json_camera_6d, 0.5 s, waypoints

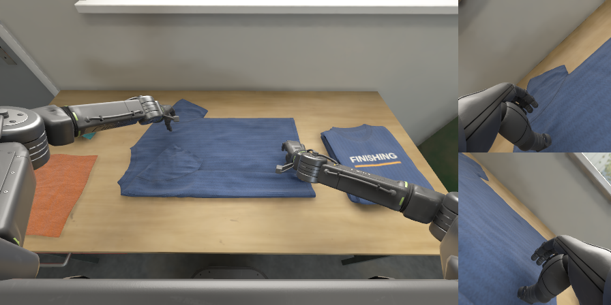R 212 15 721, 0 36 93, 1 -93 36, 47, tips 12 10 105, 18 69 105, 3 69 105, -10 69 102, -23 70 92. L -230 -117 767, 1 51 86, -1 86 -51, 46, tips 12 -10 105, 18 -69 105, 3 -69 106, -10 -69 102, -24 -71 92. Base. Head 0 54. Camera 1429, 0 -58 -82
{"right": {"position": [0.212, 0.015, 0.721], "rotation": [-1.000, -0.005, 0.003, 0.006, -0.932, 0.363], "gripper": 0.047, "thumb": [0.012, 0.010, 0.105], "index": [0.018, 0.069, 0.105], "middle": [0.003, 0.069, 0.105], "ring": [-0.010, 0.069, 0.102], "little": [-0.023, 0.070, 0.092]}, "left": {"position": [-0.230, -0.117, 0.767], "rotation": [1.000, 0.003, -0.009, -0.007, 0.860, -0.510], "gripper": 0.046, "thumb": [0.012, -0.010, 0.105], "index": [0.018, -0.069, 0.105], "middle": [0.003, -0.069, 0.106], "ring": [-0.010, -0.069, 0.102], "little": [-0.024, -0.071, 0.092]}, "base": [0.000, 0.000, 0.000], "head": [0.001, 0.950]}

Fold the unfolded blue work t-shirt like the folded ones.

{"right": {"position": [0.221, -0.028, 0.720], "rotation": [-1.000, -0.005, 0.004, 0.006, -0.904, 0.428], "gripper": 0.048, "thumb": [0.013, 0.009, 0.105], "index": [0.017, 0.070, 0.105], "middle": [0.003, 0.069, 0.105], "ring": [-0.010, 0.069, 0.102], "little": [-0.023, 0.070, 0.092]}, "left": {"position": [-0.233, -0.123, 0.765], "rotation": [1.000, 0.003, -0.008, -0.007, 0.854, -0.521], "gripper": 0.046, "thumb": [0.012, -0.009, 0.105], "index": [0.017, -0.069, 0.105], "middle": [0.003, -0.069, 0.106], "ring": [-0.010, -0.069, 0.102], "little": [-0.024, -0.071, 0.092]}, "base": [0.000, 0.000, 0.000], "head": [0.001, 0.950]}
